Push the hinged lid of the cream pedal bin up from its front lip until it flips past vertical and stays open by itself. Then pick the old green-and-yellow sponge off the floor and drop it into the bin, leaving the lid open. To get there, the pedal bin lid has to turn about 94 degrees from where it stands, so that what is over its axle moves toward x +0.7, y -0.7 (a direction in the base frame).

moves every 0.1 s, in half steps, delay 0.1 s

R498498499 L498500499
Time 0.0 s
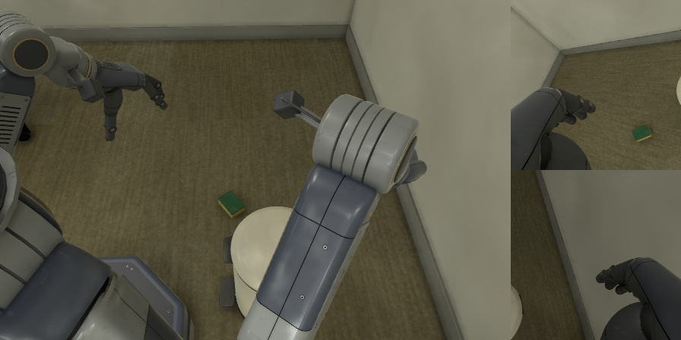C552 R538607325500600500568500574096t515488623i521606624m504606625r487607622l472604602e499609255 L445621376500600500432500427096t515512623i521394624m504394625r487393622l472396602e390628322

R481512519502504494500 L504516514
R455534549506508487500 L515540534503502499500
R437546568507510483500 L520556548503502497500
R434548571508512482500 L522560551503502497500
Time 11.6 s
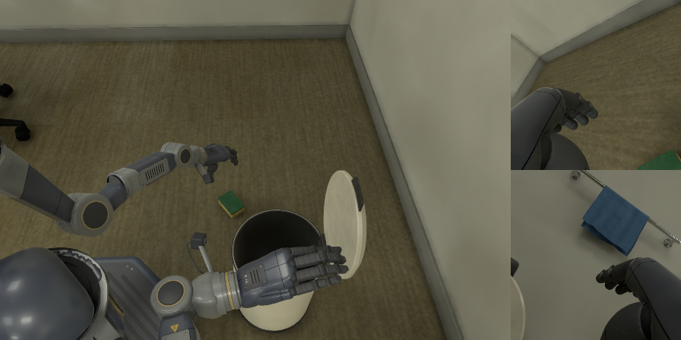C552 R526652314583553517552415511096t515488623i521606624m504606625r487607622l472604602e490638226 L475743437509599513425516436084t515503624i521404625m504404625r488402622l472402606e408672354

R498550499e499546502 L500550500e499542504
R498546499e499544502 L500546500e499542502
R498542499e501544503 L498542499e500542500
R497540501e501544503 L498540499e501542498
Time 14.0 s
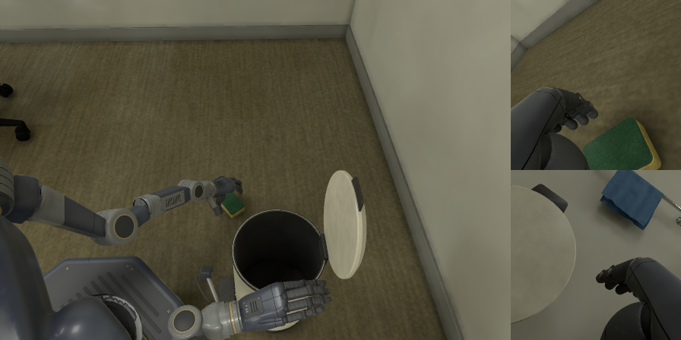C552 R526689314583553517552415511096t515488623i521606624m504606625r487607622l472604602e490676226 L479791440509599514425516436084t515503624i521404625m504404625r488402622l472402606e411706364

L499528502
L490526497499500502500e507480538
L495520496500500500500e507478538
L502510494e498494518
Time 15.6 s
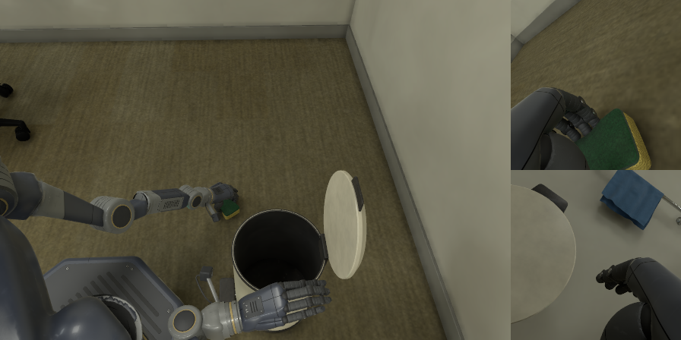C552 R526689314583553517552415511096t515488623i521606624m504606625r487607622l472604602e490676226 L476799439508599514424515437052t516489625i521421625m504422626r488421622l472421609e407707374

L503480497t499494499i500502500m500502499
L503482497499500497500
L501484498
L498484499t500493500i500503500m500502500r500503500l500501500
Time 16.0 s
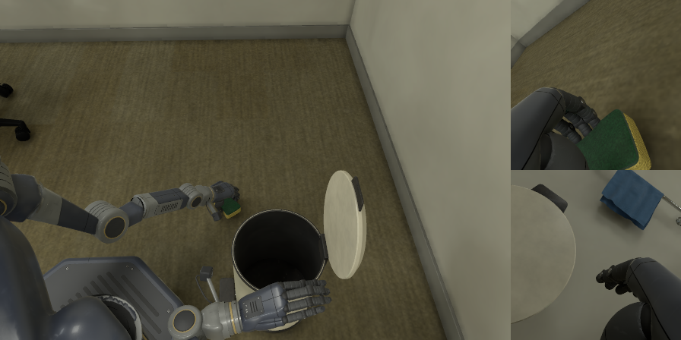C552 R526689314583553517552415511096t515488623i521606624m504606625r487607622l472604602e490676226 L477795439509599514425516436051t516489624i521422625m504423625r487425622l472425609e403710370

L499484497
L499486497
L498484499i500503500m500503500r500503499l500501500
L498482499t499493499
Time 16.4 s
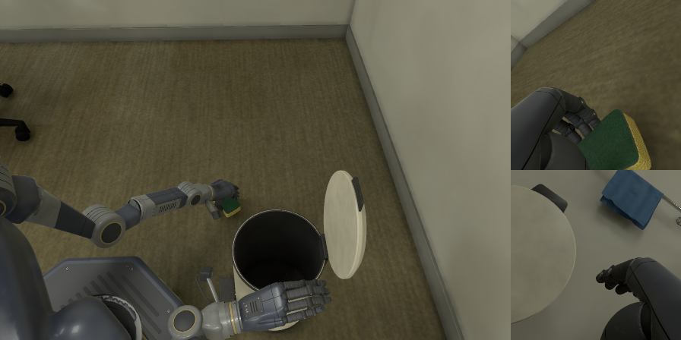C552 R526689314583553517552415511096t515488623i521606624m504606625r487607622l472604602e490676226 L477792438509599514425516436050t516488625i521422626m504423625r487426622l472426609e401711368

L498458493r500503499l500501500
L498428485i500503499r500503500l501501500
L496412480m500503499l501502500
L496410480i500503499r500503500
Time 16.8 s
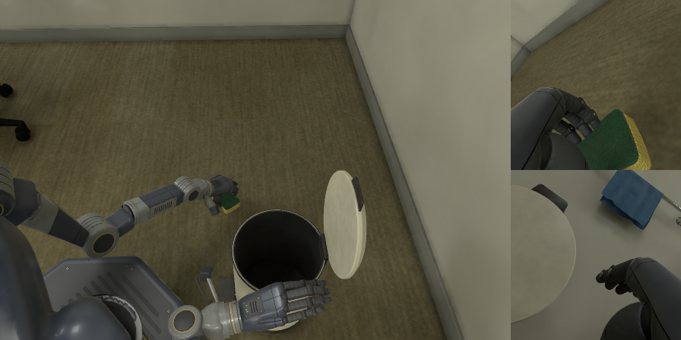C552 R526689314583553517552415511096t515488623i521606624m504606625r487607622l472604602e490676226 L476781436509599514425516436048t516487624i521424625m504424626r487427622l472427609e397714363

L498438487t499493500i500503500l500501500
L500476494m500502500
hold
hold
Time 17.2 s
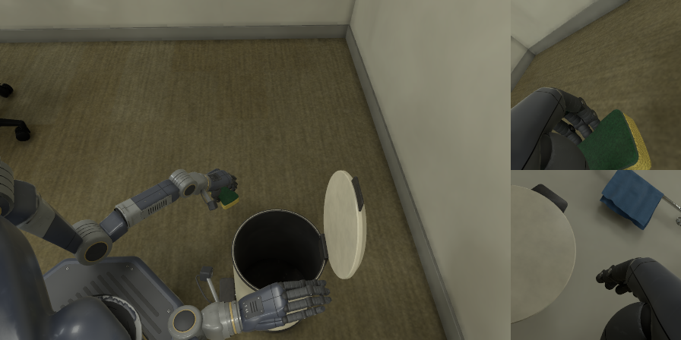C552 R526689314583553517552415511096t515488623i521606624m504606625r487607622l472604602e490676226 L476771433509599514425516436047t516487625i521424625m504425625r487427622l473428609e394716359

L499498502m500503500r500503500
Lt499493499l500501500
L499498502
L499500502t499494499r501503499
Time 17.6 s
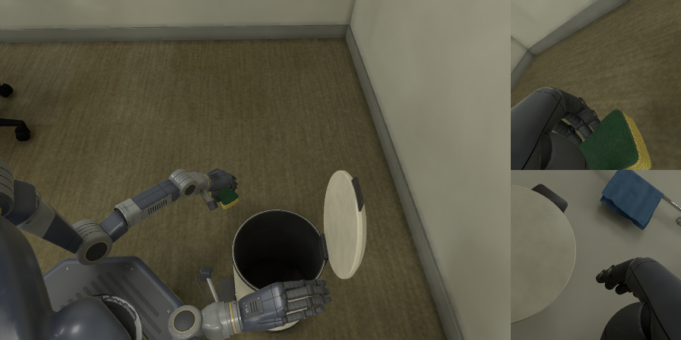C552 R526689314583553517552415511096t515488623i521606624m504606625r487607622l472604602e490676226 L476770434509599514425516436047t516487625i521424625m504426626r487428622l473429609e394716359

L499500502
Lt499495500i500502500
Lt499495500m500501500
hold
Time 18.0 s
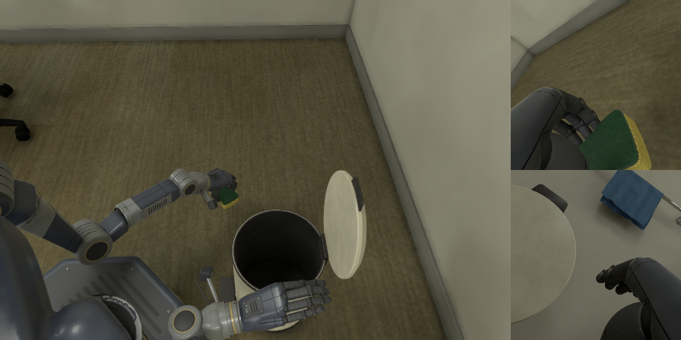C552 R526689314583553517552415511096t515488623i521606624m504606625r487607622l472604602e490676226 L476771434509599514425516436047t516488624i521424626m504426626r488429622l473429609e394716359

L501492498500502500500t499493500
L507460483500514500500m500502499
L513424466499526497500t499492499i500503499
L515406459499532496500
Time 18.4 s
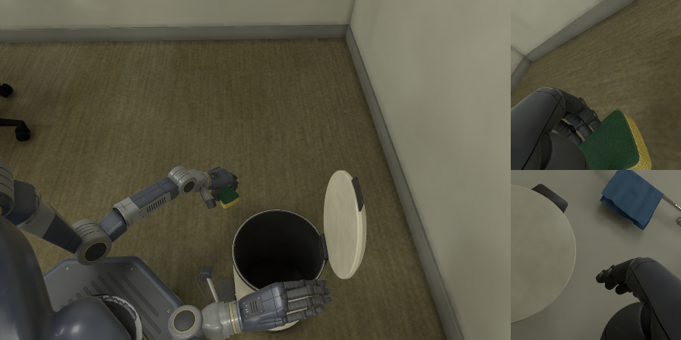C552 R526689314583553517552415511096t515488623i521606624m504606625r487607622l472604602e490676226 L477765432510599513420516442048t516488625i521424626m504426626r488429622l473429609e393717359

L515404459499534497500
L517406459499534497500i500502500
L517406459497534497500t499492500
L517406459497534497500
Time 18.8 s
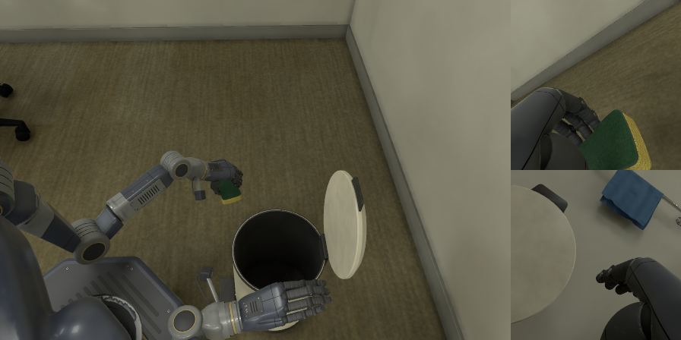C552 R526689314583553517552415511096t515488623i521606624m504606625r487607622l472604602e490676226 L481742421516598509408518466046t516487624i521425625m504426625r488429622l473429609e393716360

L515406459499534497500i500503500
L518406457499534497500t499494499
L519410453497532497500i500502500
L522414448497532497500t499495499r500503500
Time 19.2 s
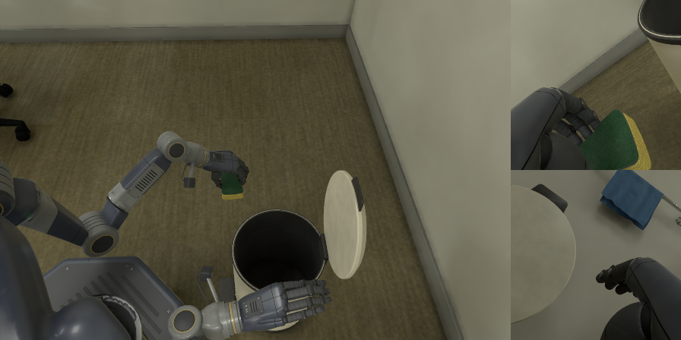C552 R526689314583553517552415511096t515488623i521606624m504606625r487607622l472604602e490676226 L486722411520598503403520490046t516487625i521425625m504426625r488429622l473429609e400713365

L526420443499534497500t499495500e546474512
L529428436499534497500t499495500
L533436429497532497500
L537452422497532497500t499493500
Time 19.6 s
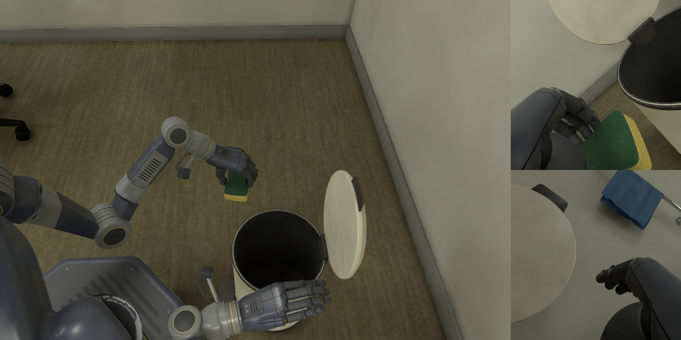C552 R526689314583553517552415511096t515488623i521606624m504606625r487607622l472604602e490676226 L491708399521598498403522512048t516488625i521425626m504426625r488430622l473429609e407709367

L541468416499534497500t499491500i500503500
L543486411499534497500t500490499
L545500409497532495500m500502500
L547512412497532495500t499493499l500501500
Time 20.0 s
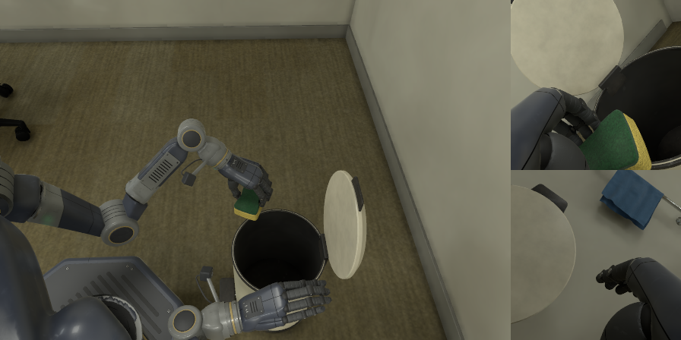C552 R526689314583553517552415511096t515488623i521606624m504606625r487607622l472604602e490676226 L501702380522597492409523535046t516486625i521425626m504426625r488430622l473429609e414704366

L544520413499530497500
L539530422499522497500t499495500
L532540430499512497500t499496500i500501500
L524542449t499503501i500494501m500494501r500493501l499492500
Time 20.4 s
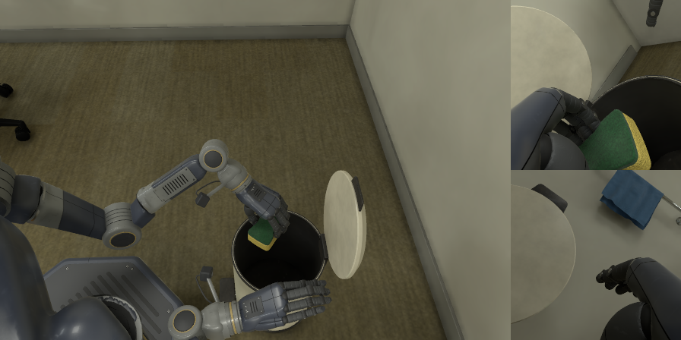C552 R526689314583553517552415511096t515488623i521606624m504606625r487607622l472604602e490676226 L510708362521597486418525552046t516487625i521425626m504426626r488430622l472430609e417702363

L515538465t499515500i500483501m500480501r500484502l499480499
L507522483t499522498i500475499m501475501r500466499l500472496
L502506494t499521497i500476497m501474498r500471498l500478495
Lm500484498l501487495
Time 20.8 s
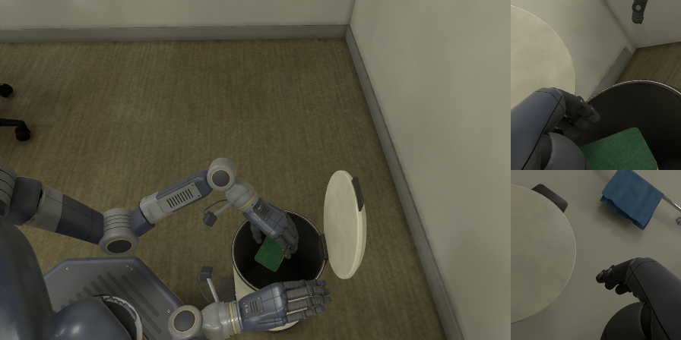C552 R526689314583553517552415511096t515488623i521606624m504606625r487607622l472604602e490676226 L514714355522597486419526552091t515508624i521401626m504402627r487400623l472403606e416704359

Lt500505499l500492496
hold
L499498502500502500500
hold
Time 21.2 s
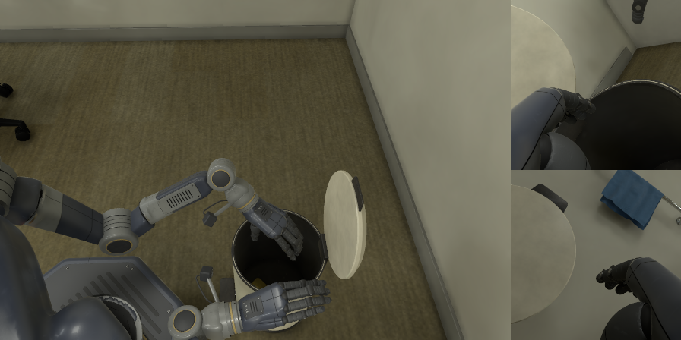C552 R526689314583553517552415511096t515488623i521606624m504606625r487607622l472604602e490676226 L513714355522597486419526553096t515513623i521395624m504394625r487393622l472396603e416704359

L497494503
L486466523
L475434547e514484515
L468424563
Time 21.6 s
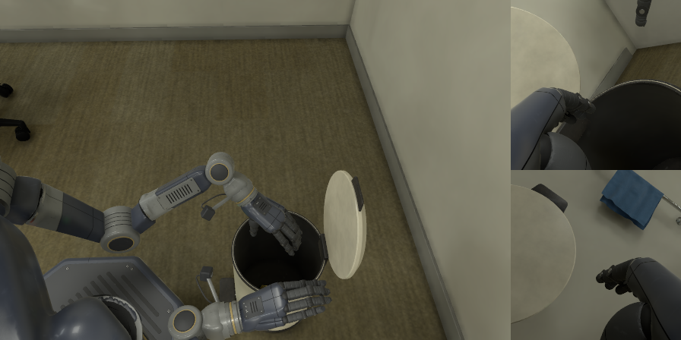C552 R526689314583553517552415511096t515488623i521606624m504606625r487607622l472604602e490676226 L512709359522597486419526553096t515513623i521395624m504394625r487393622l472396602e417703361

L463430572
L459438577
L458442581
L457448583
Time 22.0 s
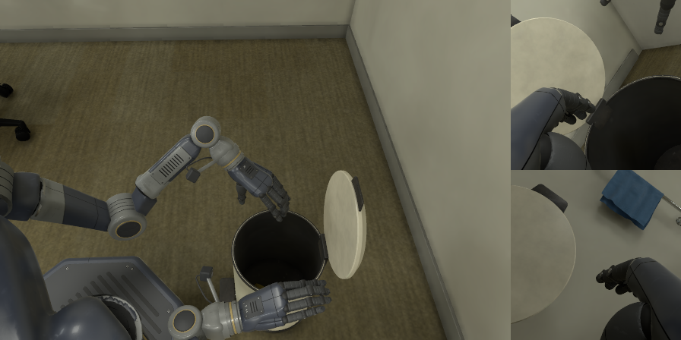C552 R526689314583553517552415511096t515488623i521606624m504606625r487607622l472604602e490676226 L503695375522597486419526553096t515513623i521395624m504394625r487393622l472396602e420698367

L457450585
L457452585
L458454579
L471470552
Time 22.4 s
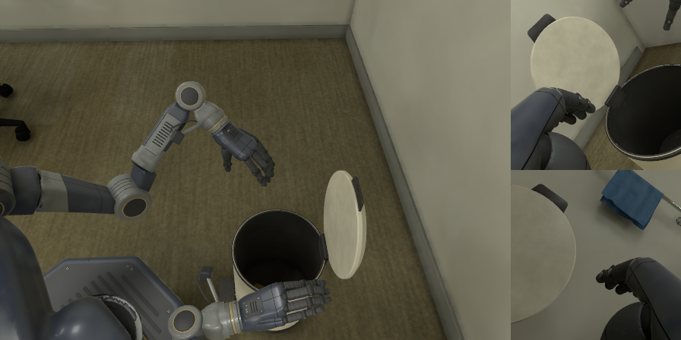C552 R526689314583553517552415511096t515488623i521606624m504606625r487607622l472604602e490676226 L494684393522597486419526553096t515513623i521395624m504394625r487393622l472396602e421692378

hold
L497498501
hold
hold
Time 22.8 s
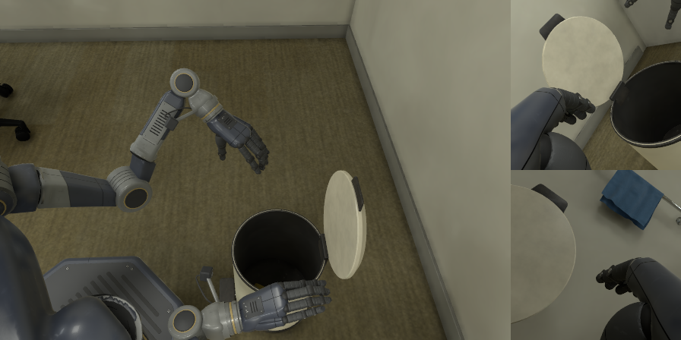C552 R526689314583553517552415511096t515488623i521606624m504606625r487607622l472604602e490676226 L492682398522597486419526553096t515513623i521395624m504394625r487393622l472396602e422689382

hold
L501500498
L499500497
L499500497
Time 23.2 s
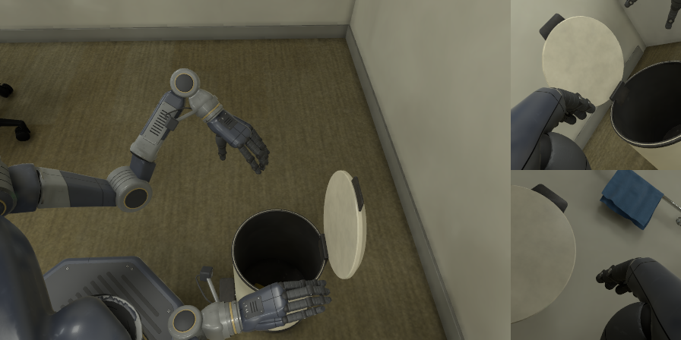C552 R526689314583553517552415511096t515488623i521606624m504606625r487607622l472604602e490676226 L492682398522597486419526553096t515513623i521395624m504394625r487393622l472396602e422689382

hold
hold
hold
hold
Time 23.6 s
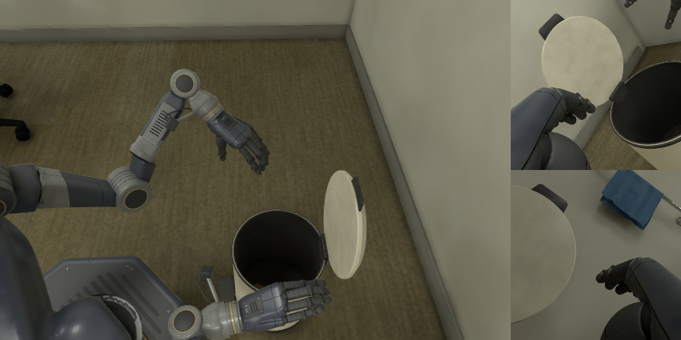C552 R526689314583553517552415511096t515488623i521606624m504606625r487607622l472604602e490676226 L492682397522597486419526553096t515513623i521395624m504394625r487393622l472396602e422689382

hold
hold
hold
hold
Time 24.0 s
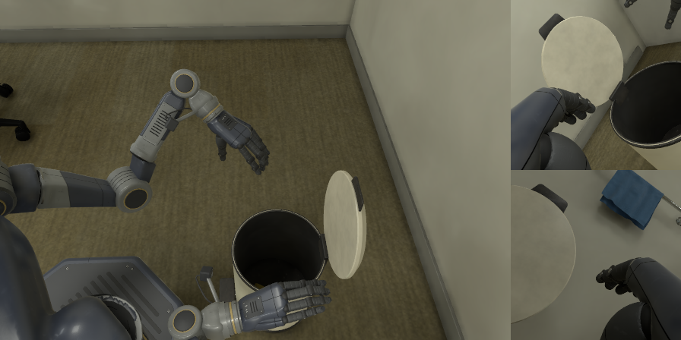C552 R526689314583553517552415511096t515488623i521606624m504606625r487607622l472604602e490676226 L492682397522597486419526553096t515513623i521395624m504394625r487393622l472396602e422689382

hold
hold
hold
hold
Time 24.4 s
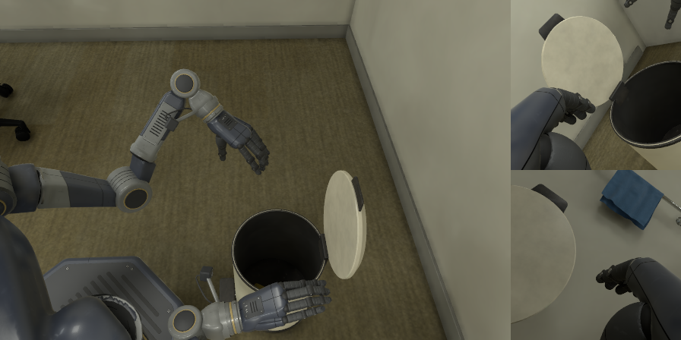C552 R526689314583553517552415511096t515488623i521606624m504606625r487607622l472604602e490676226 L492682397522597486419526553096t515513623i521395624m504394625r487393622l472396602e422689382

hold
hold
hold
hold
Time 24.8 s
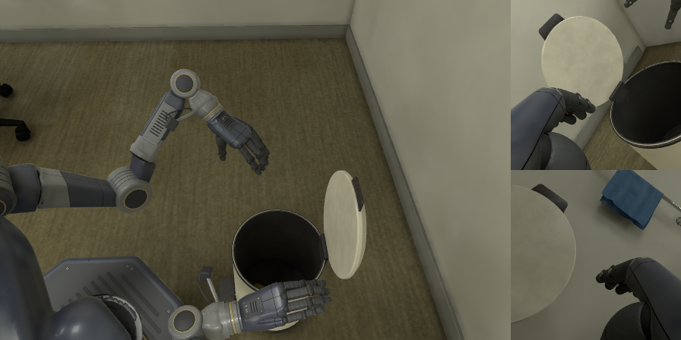C552 R526689314583553517552415511096t515488623i521606624m504606625r487607622l472604602e490676226 L492682397522597486419526553096t515513623i521395624m504394625r487393622l472396602e422689382

done
